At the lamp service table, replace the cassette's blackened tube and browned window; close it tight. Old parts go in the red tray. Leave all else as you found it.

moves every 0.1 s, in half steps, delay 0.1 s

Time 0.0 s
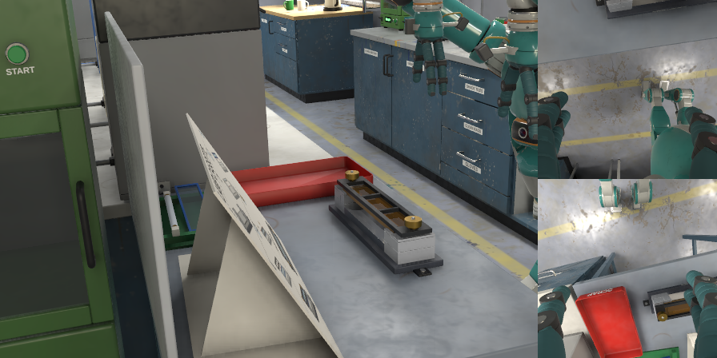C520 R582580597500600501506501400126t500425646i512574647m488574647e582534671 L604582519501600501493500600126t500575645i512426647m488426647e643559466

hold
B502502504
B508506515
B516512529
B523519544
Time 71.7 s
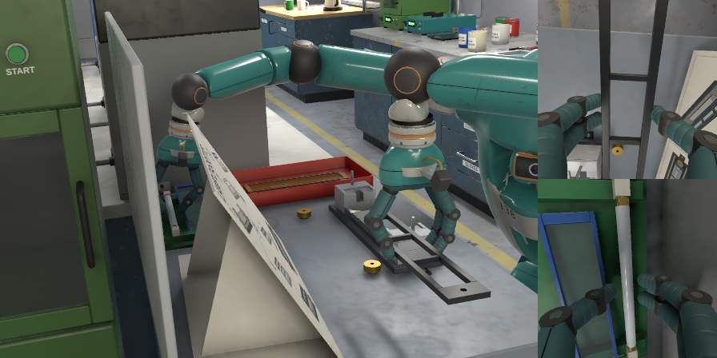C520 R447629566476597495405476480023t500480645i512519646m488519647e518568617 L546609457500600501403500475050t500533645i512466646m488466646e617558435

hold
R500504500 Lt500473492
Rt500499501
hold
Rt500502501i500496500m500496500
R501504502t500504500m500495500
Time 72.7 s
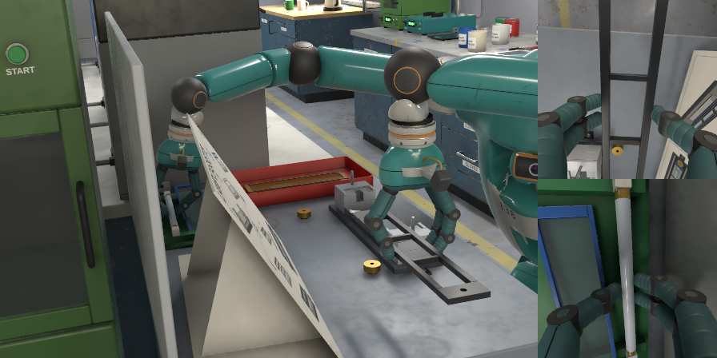C520 R447631566477597495405476479012t500486646i512514647m488514647e518569617 L546609457500600500403500475050t500533645i512466646m488466646e617558435

Rt500504498i500497498m500497498
Rt500509496i500494497m500494497
Rt500514494i500492496m500491496
Rm500492497
R500496500m500491497
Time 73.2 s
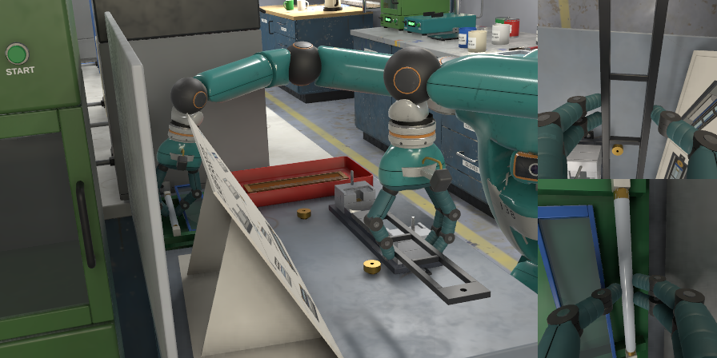C520 R447631566477597495405476479009t500487645i512513646m488513646e518569617 L546609457500600500403500475050t500533645i512466646m488466646e617558435

R500484500
R500466500
R500448500
R504434498e506472498
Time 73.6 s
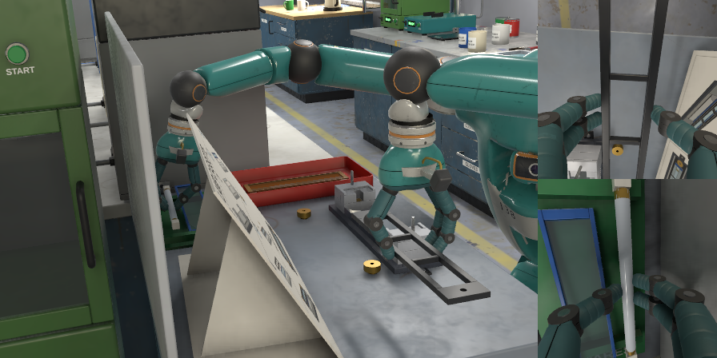C520 R447627566477597495405476479009t500487645i512513646m488513646e518568617 L546609457500600500403500475050t500533645i512466646m488466646e617558435

R526420495e511464510
R553412492e519462529
R587422489498500501500e525466548
R610444483e529476557
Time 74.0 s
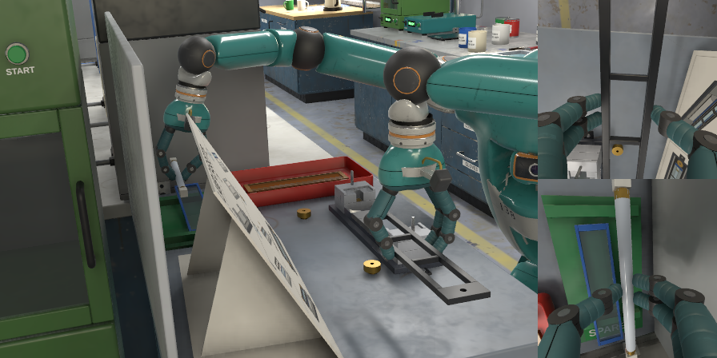C520 R454609565476597494405475479009t500487645i512513646m488513646e520561620 L546609457500600501403500475050t500533645i512466646m488466646e617558435

R628472480497498499500e529484557
R638492476496498500500e528486551
R639504475e522496541
R637506474497498499500e516496528
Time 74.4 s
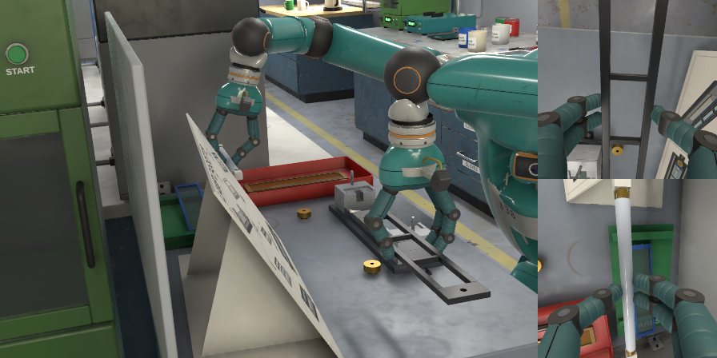C520 R482604560475596492406473479009t500487645i512513646m488513646e527556632 L546609457500600501403500475050t500533645i512466646m488466646e617558435

R630506473497498497500
R624506469
R617506467497500499500
R611506465496498500500
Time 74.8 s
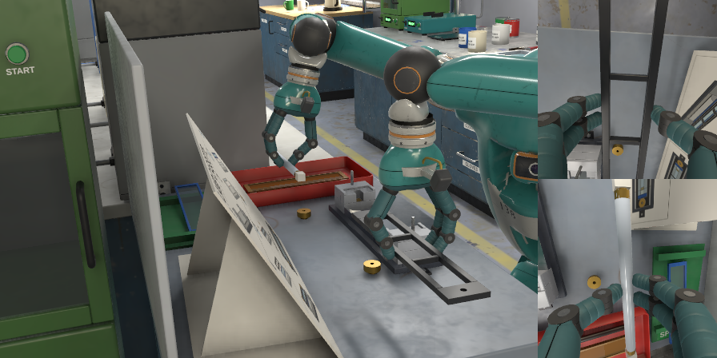C520 R509605554475596490406473478009t500487645i512513646m488513646e529555635 L546609457500600501403500475050t500533645i512466646m488466646e617558435

R604504464
R598504464497498497500e487480454
R593504462497498499500
R586504463496500500500
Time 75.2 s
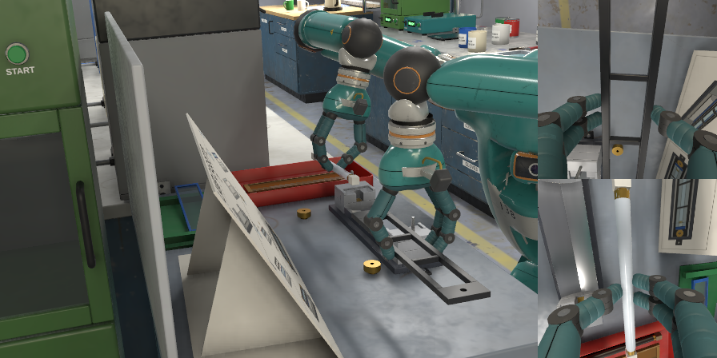C520 R530606546474596487407472478009t500487645i512513646m488513646e526552628 L546609457500600500403500475050t500533645i512466646m488466646e617558435

R576506465
R563508469497498499500
R539512479
R518518492
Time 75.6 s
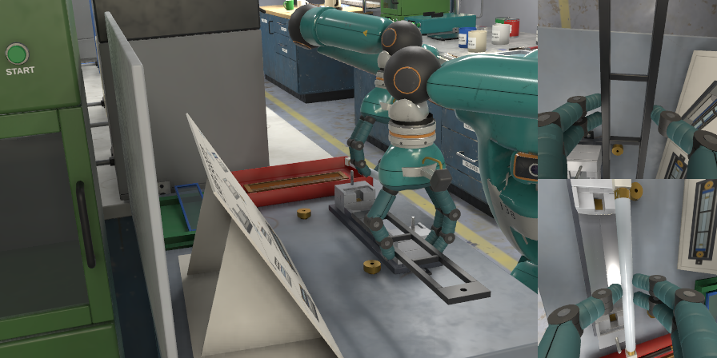C520 R545607539474595485407471478009t500487645i512513646m488513646e523549614 L546609457500600500403500475050t500533645i512466646m488466646e617558435

R507520497
R507520497
R509520496e484534478
R508520494e469578468
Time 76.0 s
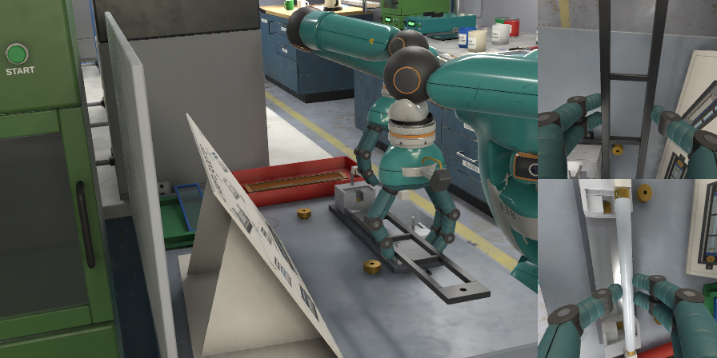C520 R548611538474595485407471478009t500487645i512513646m488513646e522549610 L546609457500600500403500475050t500533645i512466646m488466646e617558435

R505520496e461620460
R500520500e467648453 Le500498500
R498520501e481652451
R498518501e494630457
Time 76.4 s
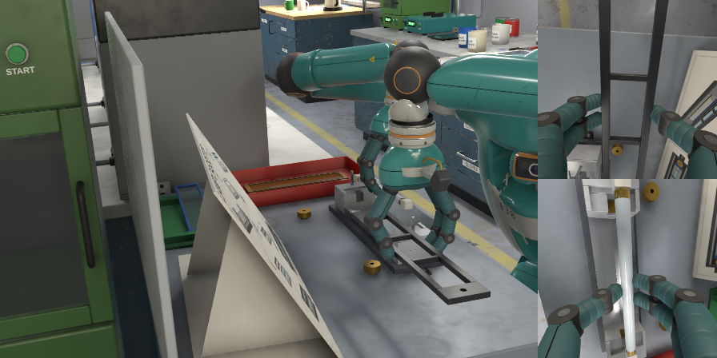C520 R549616537475595484407472478009t500487645i512513646m488513646e515572601 L546609457500600500403500474050t500533645i512466646m488466646e617558435

R498512501498502501500e502574475
hold
R500500500
hold
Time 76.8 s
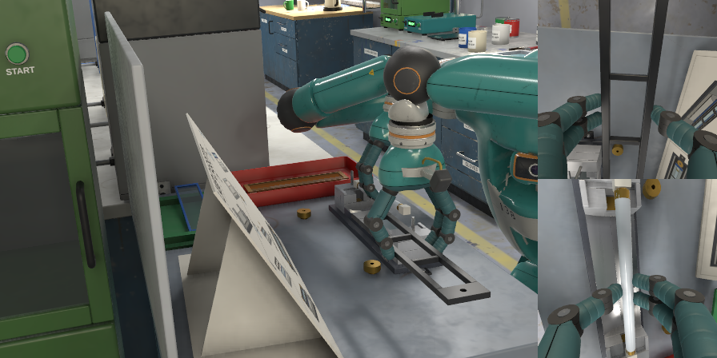C520 R548618537474595484407471479009t500487645i512513646m488513646e514590596 L546609457500600500403500475050t500533645i512466646m488466646e617558435

hold
hold
R502500499502500495500
R500500496506498489500e498494510
R500504496506498489500
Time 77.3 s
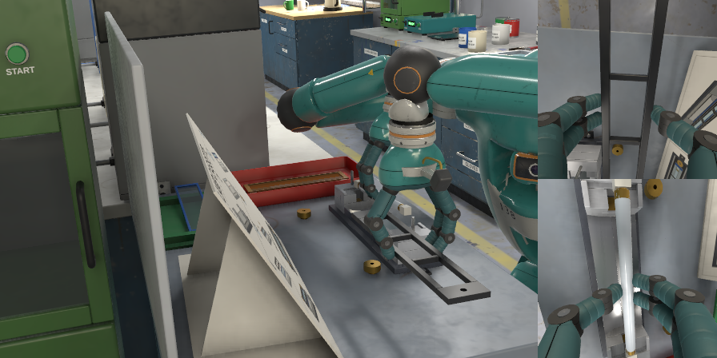C520 R549618537477596485406474478009t500487645i512513646m488513646e514590596 L546609457500600500403500474050t500533645i512466646m488466646e617558435

R501508497e499488509 Lm500524493
R500512500e498492512
R500512500e498494512
R501512502e499496509
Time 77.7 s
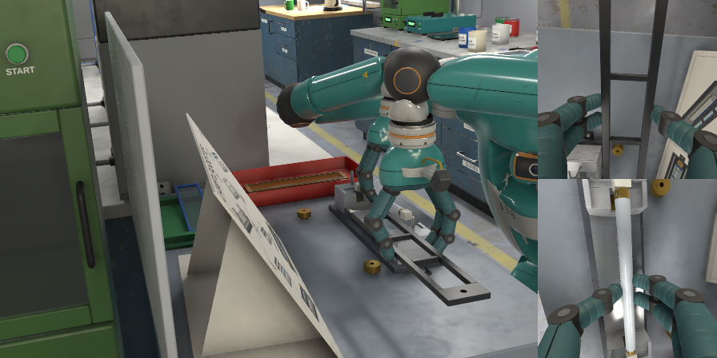C520 R548620537480597487405478477009t500487645i512513646m488513646e514588598 L546609457500600500403500475050t500533645i512466646m488467646e617558435

R500510500e499494509
R500510500e499494509
R501512502e499498509
R499512503e499500509
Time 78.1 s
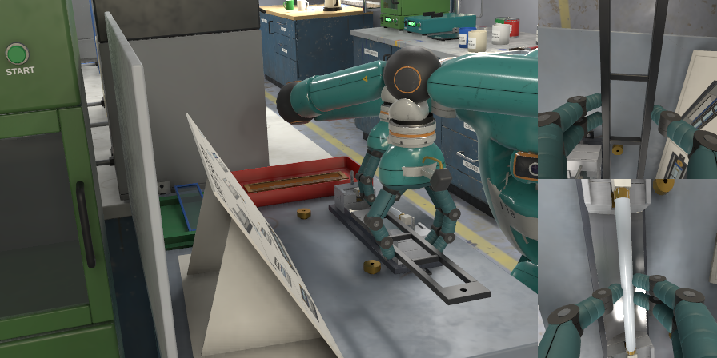C520 R549622537480597487405478477009t500487645i512513646m488513646e514587599 L546609457500600500403500474050t500533645i512467646m488467646e617558435

R499510503e499498509
R500508504e499492513
R499506507e502486514
R498506505503500501500e501486506
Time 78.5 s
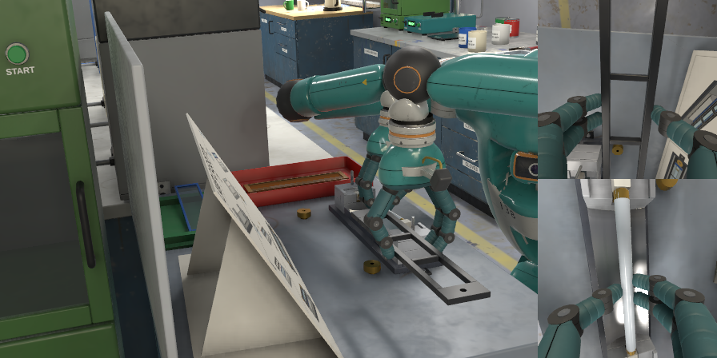C520 R548624538480597487405478477009t500487645i512513646m488513646e514586601 L546609457500600501403500475050t500533645i512467646m488467646e617558435

R500506500505500502500e499486492
R501508497510500502500e497488482
R501510497510500502500e498490479
R501510497510500502500e498488481
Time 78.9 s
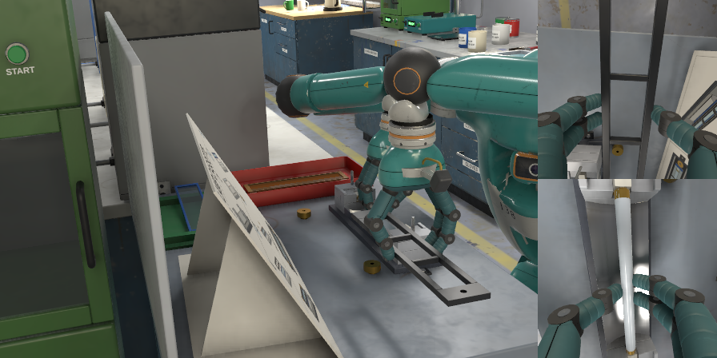C520 R548626538479597491406478476009t500487645i512513646m488513646e514583600 L546609457500600500403500475050t500533645i512467646m488467646e617558435

R501508497507500501500e500488485
hold
hold
hold
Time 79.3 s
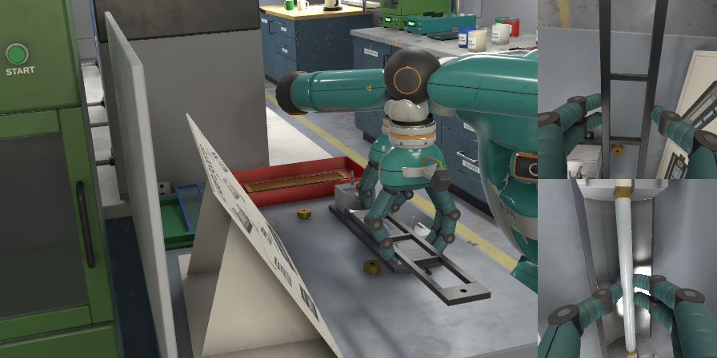C520 R548627538478597495406478475009t500487645i512513646m488513646e514581597 L546609457500600500403500475050t500533645i512467646m488467646e617558435

Rt500508497i500494498m500493498
Rt500502499i500498499m500498499e501486502
R500498500503500492500t500499500i500501500m500501500
R498494501503500488500t500498500i500502500m500502500e501482517
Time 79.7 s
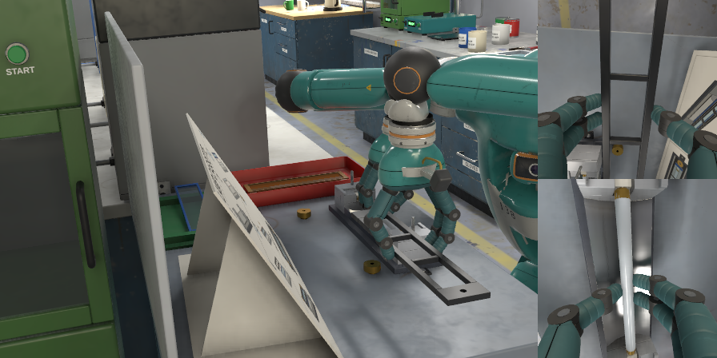C520 R548627538479598495406478475010t500486645i512513646m488513647e514580598 L546609457500600500403500475050t500533645i512467646m488467646e617558435

R499482498502500490500t500497500i500503500m500503500
R500468500500500496500t500495500i500504500m500505500
R500458500t500487500i500513500m500513500
R496458502t500480500i500520500m500520500
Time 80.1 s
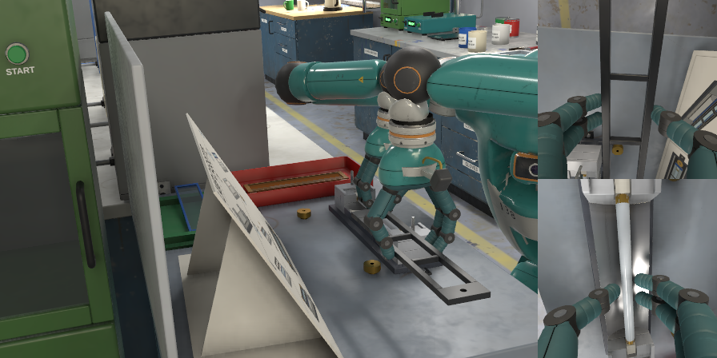C520 R548623538485599497405485475018t500482645i512517646m488517647e514576600 L546609457500600500403500475050t500533645i512467646m488467646e617558435

R480474509t500478500i500522500m500521500
R458492518502500499500
R432504529503500497500
R411506536503500497500
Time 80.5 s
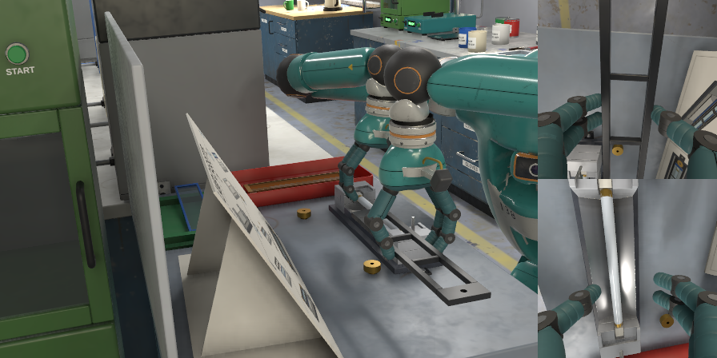C520 R542618540486599498404485474061t500460645i512538646m488538647e515573604 L546609457500600501403500475050t500533645i512467646m488467646e617558435

R394506543503502497500e520492587
R385506547503502497500m500501500
R382506551505500496500
R382508551505500496500
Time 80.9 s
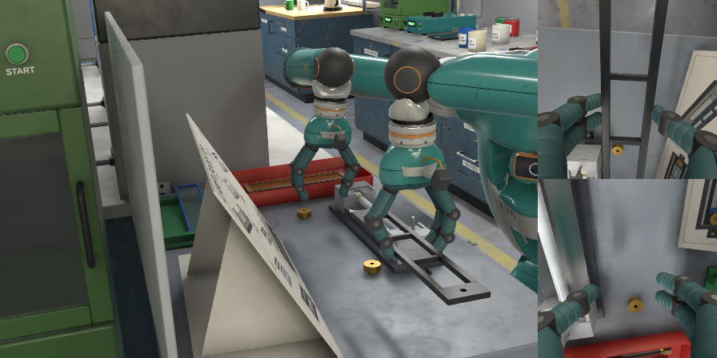C520 R519620550489599500404490475065t500459645i512540646m488540647e519572622 L546609457500600501403500475050t500533645i512467646m488467646e617558435

R382506549503500497500
R382506549503500497500
R383506548505500496500
R383508548
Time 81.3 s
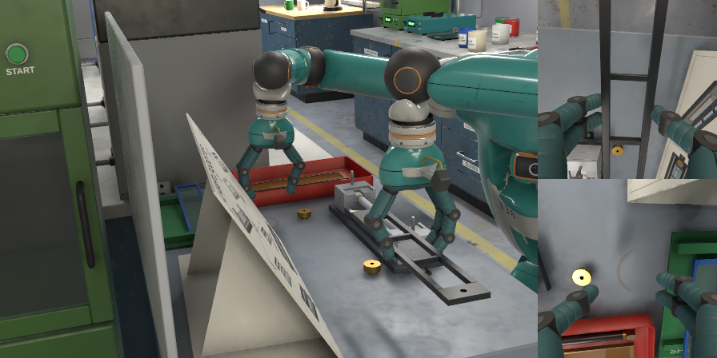C520 R494621561493600503403494475065t500459645i512540646m488540647e522573629 L546609457500600500403500475050t500533645i512467646m488467646e617558435

R382508549504500498500
R385506547505500496500e487506471
R396506542505500496500e485502461
R410504534504500498500
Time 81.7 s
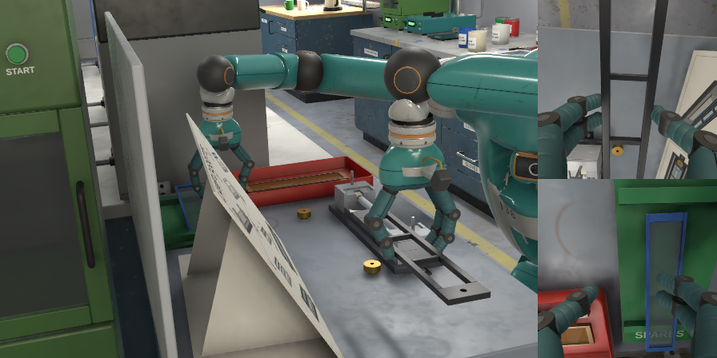C520 R470623572498600506403499476065t500459645i512540646m488540647e520575625 L546609457500600500403500475050t500533645i512467646m488467646e617558435

R432504525
R457502516503500501500
R479500507
hold
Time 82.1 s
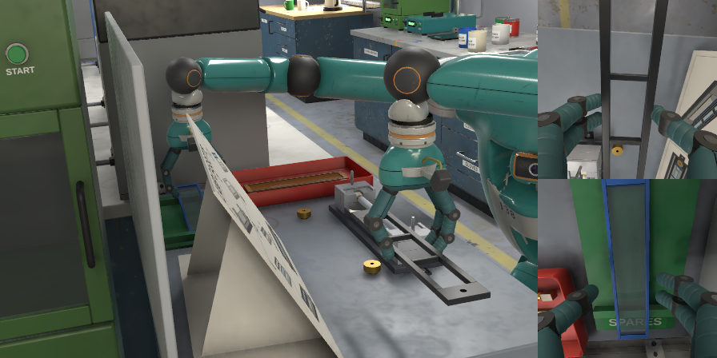C520 R457623577499600507403501476065t500459645i512540646m488540647e517576618 L546609457500600500403500475050t500533645i512467646m488467646e617558435

hold
hold
R503500481
R507500466
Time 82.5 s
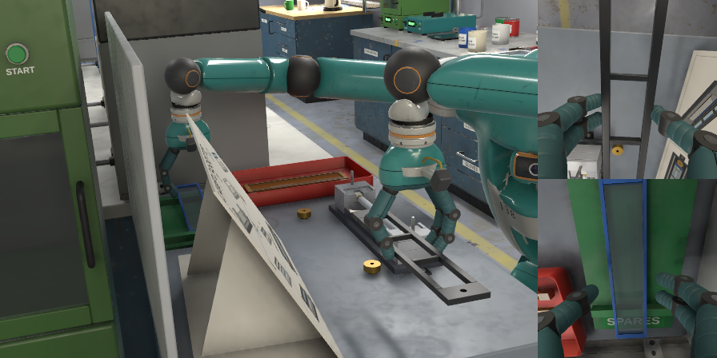C520 R457623577498600508403500476065t500459645i512540646m488540647e517576617 L546609457500600500403500475050t500533645i512467646m488467646e617558435

R509500461
R508500468
R503500481
R501500493
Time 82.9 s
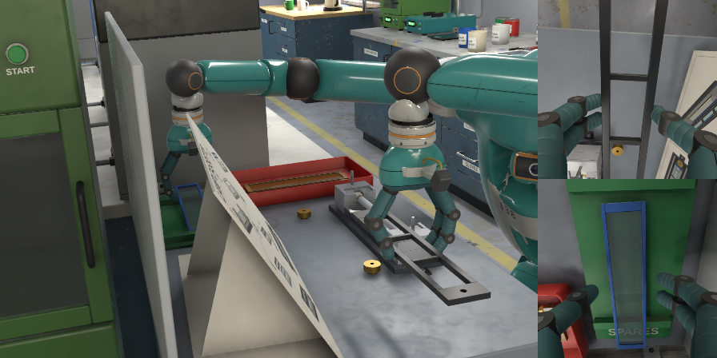C520 R458623569498600508403500476065t500459645i512540646m488540647e516576613 L546609457500600500403500475050t500533645i512467646m488467646e617558435

hold
hold
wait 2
R498510510
R497520519
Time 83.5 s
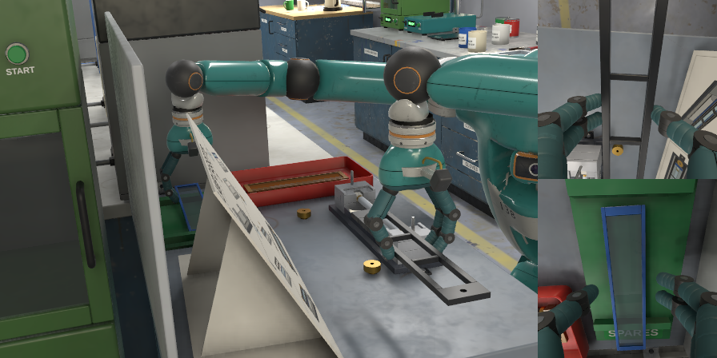C520 R458623569498600508403500476065t500459645i512540646m488540647e516576612 L546609457500600500403500475050t500533645i512467646m488467646e617558435

R495528524497500499500
R494530527
R493528525500500500500
R495524519
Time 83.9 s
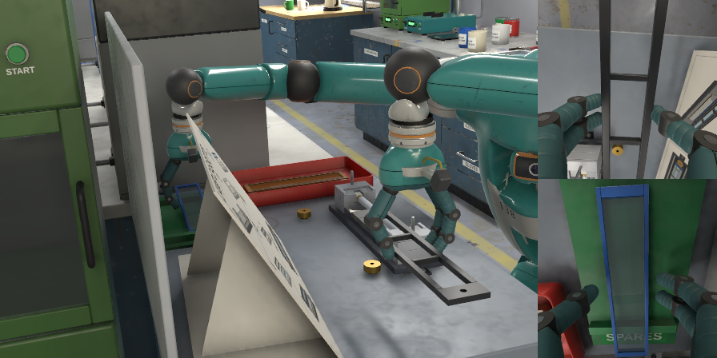C520 R457629574498600507403500476065t500459645i512540646m488540647e516578616 L546609457500600501403500475050t500533645i512467646m488467646e617558435

R497518512
R499512507
R499506503
hold
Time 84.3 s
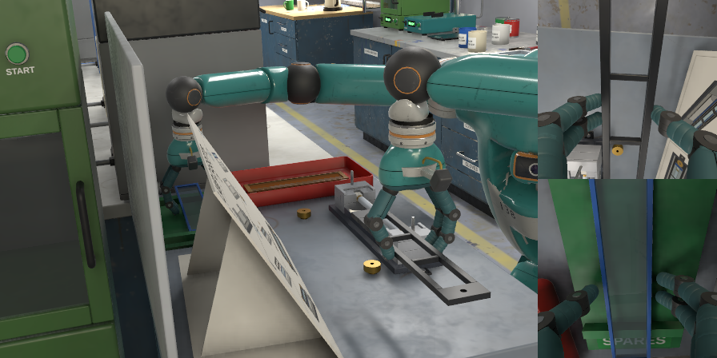C520 R457633577498600507403500476065t500459645i512540646m488540647e517580618 L546609457500600501403500475050t500533645i512467646m488467646e617558435

hold
Rt500504500i500496500m500496500
R501500497t500512500i500488500m500488500
Rm500488500
Rt500508500i500493500m500493500
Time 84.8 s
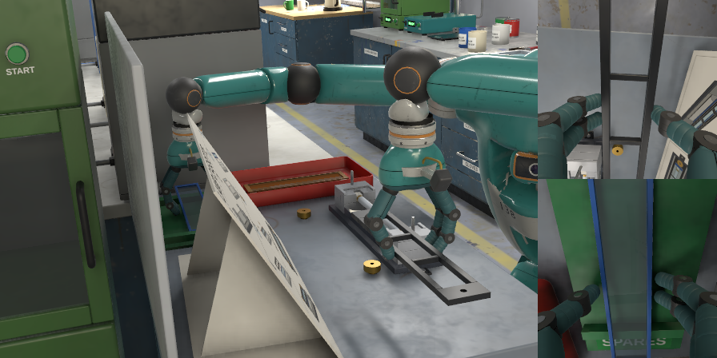C520 R456633577498600507403500476058t500462645i512537646m488537647e517580618 L546609457500600500403500475050t500533645i512467646m488467646e617558435

Rt500503499i500498499m500498499
Rt500510497i500494498m500493498
Rt500516496i500489498m500488497
R500496500
R500482500t500517496i500487498m500486497
R501466502
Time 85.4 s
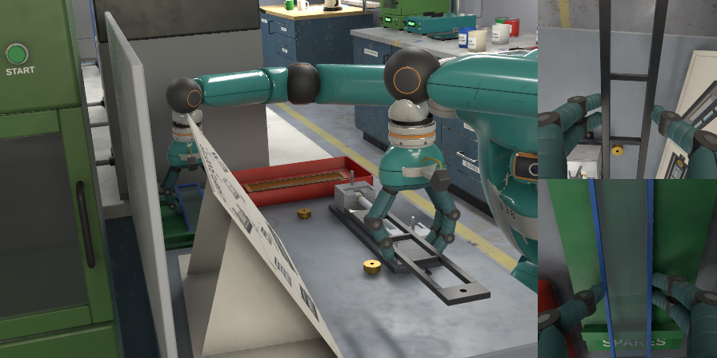C520 R457633577498600507403500476049t500467645i512533646m488533646e517580618 L546609457500600500403500475050t500533645i512467646m488467646e617558435

R501448502
R504436498
R520436491
R543444484
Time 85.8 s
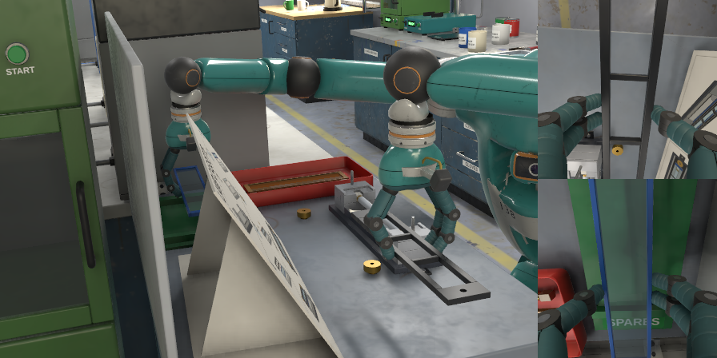C520 R457621576498600507403500476049t500467645i512533646m488533646e517576617 L546609457500600500403500475050t500533645i512467646m488467646e617558435

R569460473497500499500e511478530 Le500500500
R588472462e512484534
R605478455497500499500e514484533
R614478451497500497500
